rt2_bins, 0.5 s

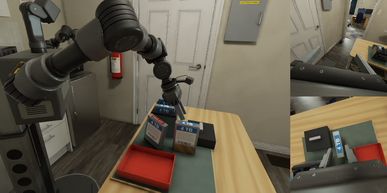R 622 -339 1039, 39 -27 -88, -57 -82 0, 40. L 375 454 1259, 95 -15 -29, -20 -97 -16, 110. Camera 288 -846 1354, 29 88 -38, 95 -30 3

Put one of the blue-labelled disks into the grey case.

0 142 119 96 128 128 130 163 128 128 128 128 128 128 0
